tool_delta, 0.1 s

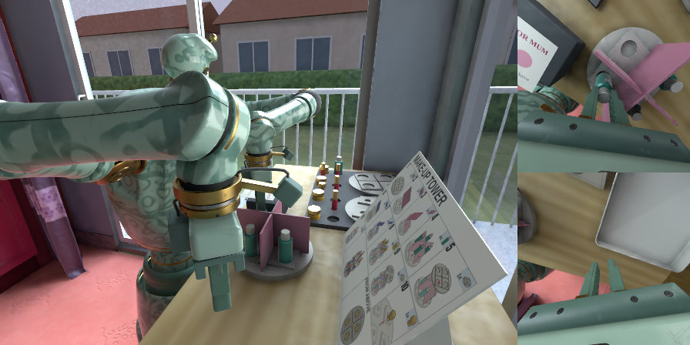R -57 257 258, 0 100 0, 26 0 -97, 17. L -8 357 657, 0 100 0, 16 0 -99, 20. Base. Camera 469, -1 37 93, 100 4 0

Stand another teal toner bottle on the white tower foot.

R500500500 L500500504500500500498 B500500500
